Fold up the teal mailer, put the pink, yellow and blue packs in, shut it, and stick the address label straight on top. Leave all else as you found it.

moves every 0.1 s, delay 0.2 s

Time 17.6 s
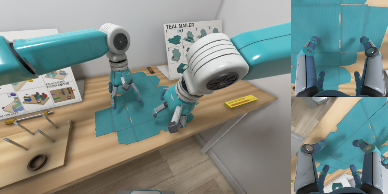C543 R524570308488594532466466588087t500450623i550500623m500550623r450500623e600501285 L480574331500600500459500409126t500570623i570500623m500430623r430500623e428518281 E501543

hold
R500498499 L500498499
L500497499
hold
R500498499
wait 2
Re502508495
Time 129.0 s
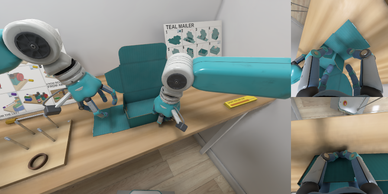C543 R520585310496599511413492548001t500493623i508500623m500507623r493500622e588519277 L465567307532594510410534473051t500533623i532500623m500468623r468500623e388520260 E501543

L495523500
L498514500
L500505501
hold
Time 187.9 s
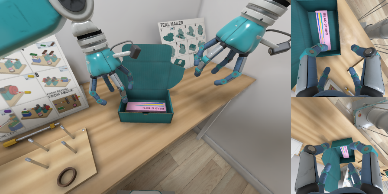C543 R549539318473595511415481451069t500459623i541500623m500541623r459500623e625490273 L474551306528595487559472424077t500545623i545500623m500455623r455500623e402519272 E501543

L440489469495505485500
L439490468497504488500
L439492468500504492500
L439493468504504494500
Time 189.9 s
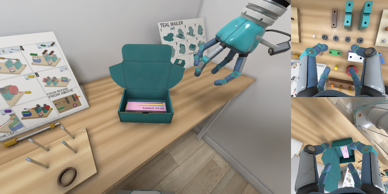C543 R549539318473595512415481451069t500459623i541500623m500541623r459500623e625490274 L343557236520598490481494402077t500545623i545500623m500455623r455500623e365488178 E501543

L455515474505510508500
L456515475505509508500
L460514477505507507500
L470511483504505506500
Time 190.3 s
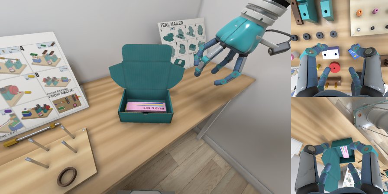C543 R549539318473595512415481451069t500459623i541500623m500541623r459500623e625490274 L322564225507600496466499406077t500545623i545500623m500455623r455500623e367490176 E501543

L481506490502504504500
L492502495
L499500499500500501500
L500499500
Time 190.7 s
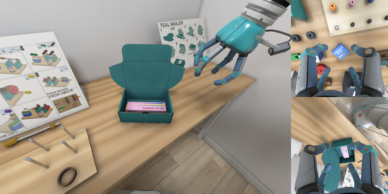C543 R549539318473595512415481451069t500459623i541500623m500541623r459500623e625490274 L313567220501600500461500408077t500545623i545500623m500455623r455500623e367492176 E501543

hold
L499504501
L497515504500501500500
L495524506500502500500
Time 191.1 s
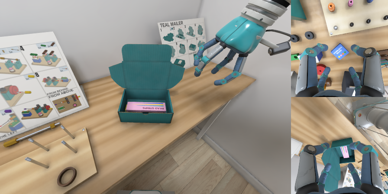C543 R549539318473595512415481451069t500459623i541500623m500541623r459500623e625490274 L313568220500600500461500408077t500545623i545500623m500455623r455500623e367492176 E501543

L495526505500502500500
L496523504500502500500
L498517502
L500513501
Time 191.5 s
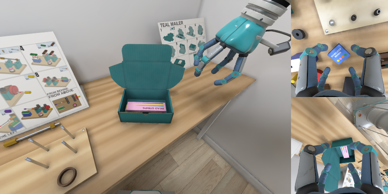C543 R549539318473595512415481451069t500459623i541500623m500541623r459500623e625490274 L311579223500600500459500409077t500545623i545500623m500455623r455500623e366500184 E501543

L500512500
L500509500
hold
L501502499
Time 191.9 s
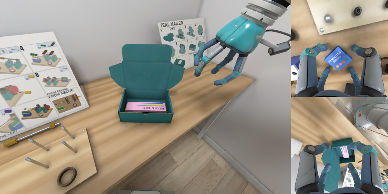C543 R549539318473595512415481451069t500459623i541500623m500541623r459500623e625490274 L310584223500600500459500409077t500545623i545500623m500455623r455500623e367503186 E501543

hold
Lr500500501
L501501499t500495500i495500500m500505501r505500501
L500500499
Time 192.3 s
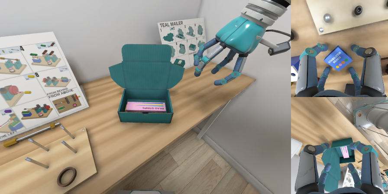C543 R549539318473595512415481451069t500459623i541500623m500541623r459500623e624490274 L310584223500600500459500409076t500545623i545500623m500455623r455500623e367503186 E501543

L500500499t500495500i495500500m500505500r505500500
L501499499t500495500i495500500m500505500r505500500
Lt500495500i495500500m500505500r505500500
L500498499t500495500i495500500m500505500r505500500
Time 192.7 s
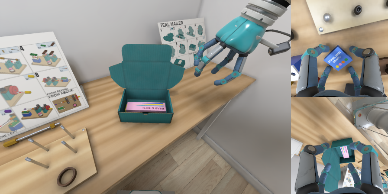C543 R549539318473595512415481451069t500459623i541500623m500541623r459500623e625490274 L310584223500600500459500409066t500539623i540500623m500459623r458500623e367503186 E501543

Lt500495500i495500500m500505500r505500500
L500499500t500495500i495500500m500505500r505500500
L500500500t500495500i495500500m500505500r505500500
Lt500495500i495500500m500505500r505500500
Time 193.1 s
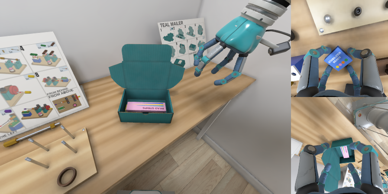C543 R549539318473595512415481451069t500459623i541500623m500541623r459500623e625490274 L310584223500600500459500409054t500533623i534500623m500465623r463500623e367503186 E501543

Lt500495500i495500500m500505500r505500500
Lt500497500i494500500m500503500r505500500
L500496499t500500499i499500500m500501500r505500500
L500490499r505500500
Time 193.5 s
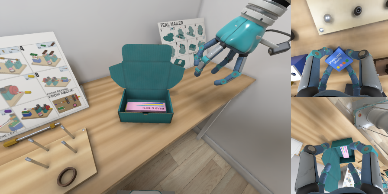C543 R549539318473595512415481451069t500459623i541500623m500541623r459500623e625490274 L310584223500600500459500409047t500529624i530500624m500468624r469500623e367503186 E501543

L500481500t500494499i493500498m500507498r505500499
L500472500t500489497i485500495m500513496r511500496
L499464500t500486495i479500492m500519493r517500493
L499457499t500487495
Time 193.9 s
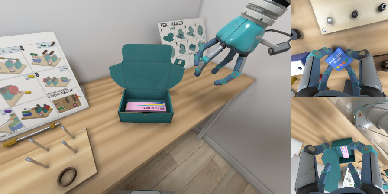C543 R549539318473595512415481451069t500459623i541500623m500541623r459500623e625490274 L310577223500600500459500409045t500528623i530500624m500469623r471500623e366498183 E501543

L500459499i481500493
L500466500
L500478500
L500490500
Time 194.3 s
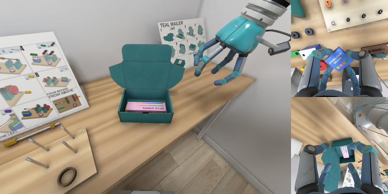C543 R549539318473595512415481451069t500459623i541500623m500541623r459500623e625490274 L310560223500600500458500409044t500527623i529500623m500469623r471500623e365489178 E501543

hold
hold
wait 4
L512498506500503498500
L527496514499508497500
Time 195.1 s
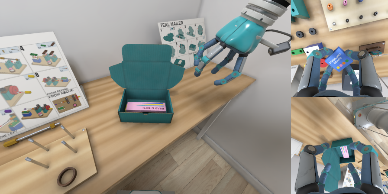C543 R549539318473595512415481451069t500459623i541500623m500541623r459500623e625490274 L310558223500600500458500409044t500527623i529500623m500469623r471500623e365488177 E501543

L543493521498513495500m501518494
L555492527497516493500t500488496m501518494e499491498
L559493530497515493500m501518494
L559494532498514493500m502518494
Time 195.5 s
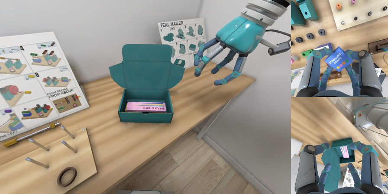C543 R549539318473595512415481451069t500459623i541500623m500541623r459500623e625490274 L325556230506600497446501416044t500527623i529500623m500469623r471500623e365485176 E501543

L559494534499511495500m502518494
L559495535499508496500m502518494
L557497535499505498500m502518494
L556498537499503499500m502518494
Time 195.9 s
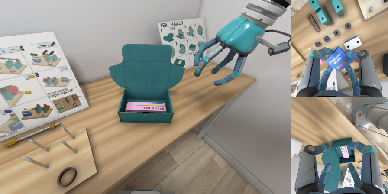C543 R549539318473596512415481451069t500459623i541500623m500541623r459500623e625490274 L348554242512599492432503427044t500527623i529500623m500469623r471500623e364485179 E501543

L556499537m502518494
L557499538500501500500m502518494
L557499538500501500500m502518494
L557499537500501499500m502518494
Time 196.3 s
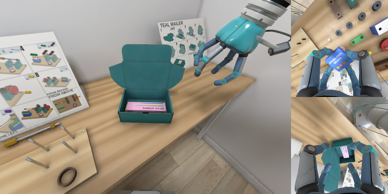C543 R549539318473595512415481451069t500459623i541500623m500541623r459500623e625490273 L376554260513599490428502431044t500527623i529500623m500470623r471500623e358489198 E501543

L557499537501502499500m502518494
L559500536501503499500m502518494
L560500535502504499500m502518494e522540556
L559500533503505499500m502518494e529537553
